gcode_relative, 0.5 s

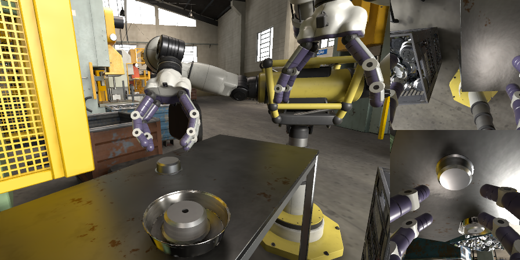R 780 -541 92, 50 10 -86, -20 98 0, 90, tips 29 -58 234, 29 58 234, -29 57 234, -29 -58 234. L 668 -98 215, 0 0 -100, -49 -87 0, 202, tips 29 117 235, 29 -117 235, -29 -117 235, -29 117 235. Camera 1321 -304 257, -94 -25 -22, -25 97 -3

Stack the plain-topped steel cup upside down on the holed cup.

T1 G91 G1 X9.1 Y2.0 Z-39.8 A0.0 B0.0 C0.0 S90.0
